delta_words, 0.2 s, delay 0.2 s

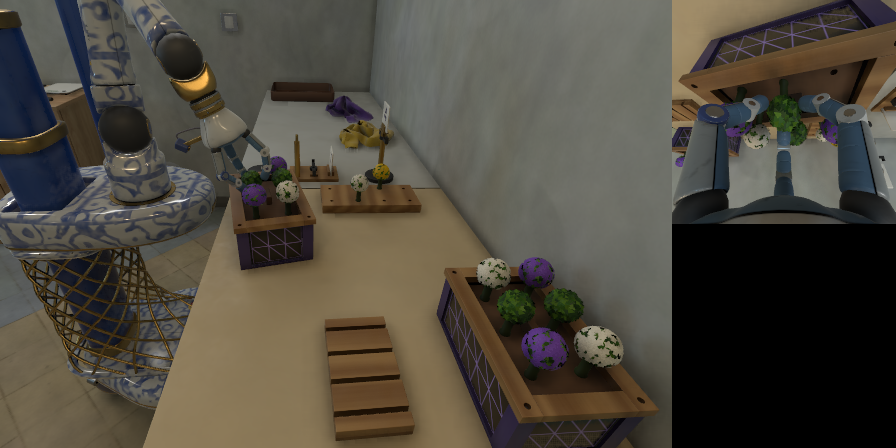R -167 325 679, 40 91 1, 42 -20 89, 40, tips 0 -28 146, 24 14 146, -25 14 146. Base. Camera 1269, 2 54 84, 100 -4 0

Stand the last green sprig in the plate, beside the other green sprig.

R left 7 up 16 near 1 open 17t500489500i510505500m490506500 B500500500
